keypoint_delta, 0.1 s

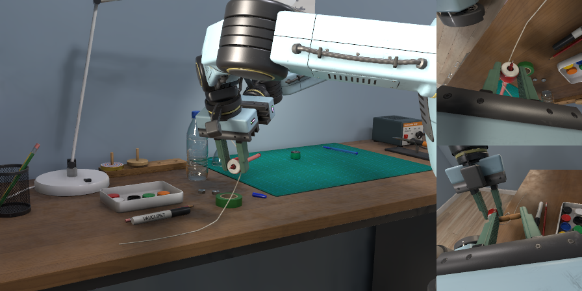R 27 200 1179, -45 36 -82, -88 0 48, 39. L 37 256 1091, 18 93 32, -87 0 48, 30. Camera 382, 0 20 98, 100 -1 0

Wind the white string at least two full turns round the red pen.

R479545516493500503505500498 L500500500506500497494500503
